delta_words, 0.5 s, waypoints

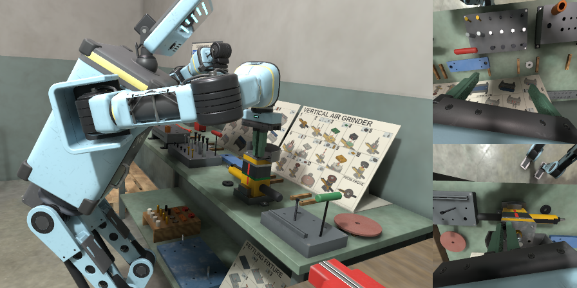R 142 244 927, 1 100 -2, -68 3 73, 9. L 19 152 1435, 2 100 1, -18 0 98, 106. Base. Camera 407, 2 24 97, 100 -7 0

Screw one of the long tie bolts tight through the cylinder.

R right 1 down 1 near 1 tipaway 0 close 8 L right 0
